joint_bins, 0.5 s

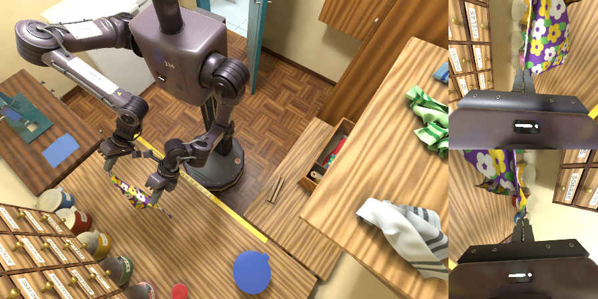R joints 119 1 -119 114 -84 -26 120, 508 -50 1148, 75 -21 -63, 64 -1 77, 2. L joints 0 -7 8 135 -51 -83 -50, 510 181 1150, 76 -7 -64, -64 1 -77, 2. Torso joints 862. Base. Camera 481 486 1879, -33 -25 -91, -54 84 -4

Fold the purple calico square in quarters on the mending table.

134 128 121 136 144 134 127 11 118 130 129 133 128 134 131 0 127 128 128 128
